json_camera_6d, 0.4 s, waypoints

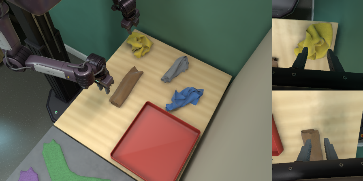R -153 -4 1169, 6 52 85, -84 -43 32, 30. L -20 -344 1340, 10 29 95, 53 -82 19, 45. Base. Camera 1957, 2 -48 -88
{"right": {"position": [-0.153, -0.004, 1.169], "rotation": [-0.535, 0.735, -0.417, -0.843, -0.431, 0.322], "gripper": 0.030}, "left": {"position": [-0.020, -0.344, 1.340], "rotation": [-0.840, -0.488, 0.239, 0.533, -0.824, 0.190], "gripper": 0.045}, "base": [0.000, 0.000, 0.000]}

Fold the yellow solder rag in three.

{"right": {"position": [-0.153, -0.004, 1.169], "rotation": [-0.535, 0.735, -0.417, -0.843, -0.431, 0.321], "gripper": 0.030}, "left": {"position": [0.032, -0.291, 1.367], "rotation": [-0.534, -0.823, 0.195, 0.845, -0.517, 0.133], "gripper": 0.036}, "base": [0.000, 0.000, 0.000]}
